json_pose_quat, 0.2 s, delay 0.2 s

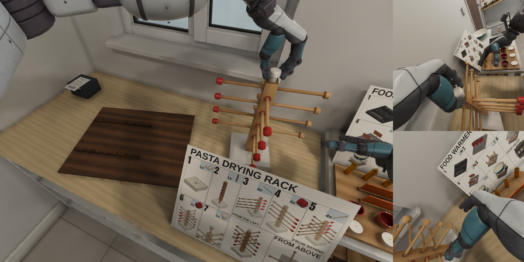R 655 -282 237, 45 81 -38, 67 -58 -46, 119, tips 22 -13 152, 30 130 154, 6 130 155. L 722 -50 395, 0 -1 -100, -49 87 -1, 25, tips 21 -35 153, 34 -80 154, 9 -81 154. Base. Head 17 48. Camera 190 23 686, 64 19 -74, 29 -96 0
{"right": {"position": [0.655, -0.282, 0.237], "rotation": [0.396, -0.799, -0.225, -0.392], "gripper": 0.119, "thumb": [0.022, -0.013, 0.152], "index": [0.030, 0.130, 0.154], "middle": [0.006, 0.130, 0.155]}, "left": {"position": [0.722, -0.050, 0.395], "rotation": [0.002, 0.253, -0.968, 0.006], "gripper": 0.025, "thumb": [0.021, -0.035, 0.153], "index": [0.034, -0.080, 0.154], "middle": [0.009, -0.081, 0.154]}, "base": [0.000, 0.000, 0.000], "head": [0.291, 0.835]}

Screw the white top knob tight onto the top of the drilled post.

{"right": {"gripper": 0.118}, "left": {"position": [0.724, -0.050, 0.397], "rotation": [0.007, 0.037, -0.999, 0.010], "gripper": 0.010, "thumb": [0.022, -0.053, 0.148], "index": [0.033, -0.070, 0.152], "middle": [0.009, -0.073, 0.151]}}
